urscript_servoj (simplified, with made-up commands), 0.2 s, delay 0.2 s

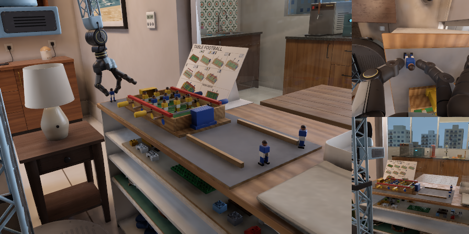R joints -54 58 -7 119 33 -3 17, 461 388 69, 14 0 -99, 99 3 14, 26, tips 0 -26 175, 30 124 157, 0 23 178, -30 125 157. Torso joints 730. Base. Camera 53 -1098 420, 44 84 -32, 88 -48 -6
servoj([-0.9501, 1.0058, -0.1152, 2.0756, 0.5685, -0.0462, 0.2906])
rq_move(211)
set_thumb([0.000, -0.026, 0.175])
set_index([0.030, 0.124, 0.157])
set_middle([0.000, 0.023, 0.178])
set_ring([-0.030, 0.125, 0.157])
set_torso([0.730])
set_base([0.000, 0.000, 0.0000])

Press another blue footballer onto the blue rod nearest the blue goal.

rq_move(230)
set_thumb([0.000, -0.021, 0.175])
set_middle([0.000, 0.018, 0.178])
set_ring([-0.030, 0.124, 0.157])
set_base([0.000, 0.000, 0.0001])
